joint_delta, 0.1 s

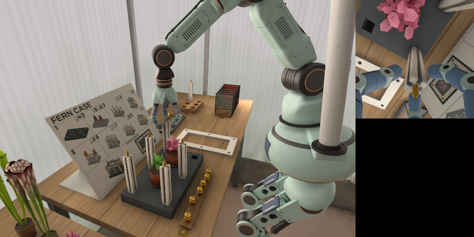R joints -29 25 98 -6 49 33, 429 248 157, 1 0 -100, 100 1 1, 39, tips 0 -27 146, 24 14 146, -24 14 146. Torso joints 250. Base. Camera 99 879 504, 37 -83 -42, -92 -40 -2

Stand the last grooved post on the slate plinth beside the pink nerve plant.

R499492497501511499501t500500500i500500500m500501500 B500500500
